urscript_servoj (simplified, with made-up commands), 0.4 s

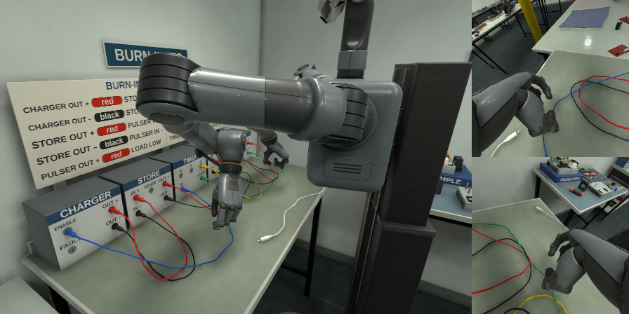R joints 72 96 -96 137 -95 89 46, 269 -307 100, 29 -20 -94, -93 -28 -23, 13, tips 17 26 108, 26 67 109, 6 44 75, -13 41 66. L joints 93 53 -105 121 -91 91 37, 357 154 99, 34 3 -94, 58 -79 19, 13, tips 17 -26 107, 26 -67 109, 6 -43 75, -13 -40 66. Torso joints 672. Base. Camera 130 707 495, 27 -90 -33, -96 -29 0
right: servoj([1.2581, 1.6772, -1.6815, 2.3853, -1.6571, 1.5480, 0.8006])
right: rq_move(221)
right: set_thumb([0.017, 0.026, 0.108])
right: set_index([0.026, 0.067, 0.109])
right: set_middle([0.006, 0.044, 0.075])
right: set_ring([-0.013, 0.041, 0.066])
left: servoj([1.6230, 0.9242, -1.8257, 2.1100, -1.5963, 1.5858, 0.6536])
left: rq_move(221)
left: set_thumb([0.017, -0.026, 0.107])
left: set_index([0.026, -0.067, 0.109])
left: set_middle([0.006, -0.043, 0.075])
left: set_ring([-0.013, -0.040, 0.066])
set_torso([0.672])
set_base([0.000, 0.000, 0.0000])

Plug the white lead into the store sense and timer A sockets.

right: servoj([1.1615, 1.9825, -1.7275, 2.3844, -1.7230, 1.4740, 0.5965])
right: rq_move(219)
right: set_thumb([0.016, 0.025, 0.108])
right: set_middle([0.006, 0.044, 0.074])
left: servoj([1.5863, 0.7241, -1.7880, 2.0892, -1.5190, 1.6005, 0.9060])
left: rq_move(222)
left: set_thumb([0.016, -0.026, 0.107])
left: set_middle([0.006, -0.044, 0.074])
left: set_ring([-0.013, -0.041, 0.065])
set_base([0.000, 0.000, 0.0003])
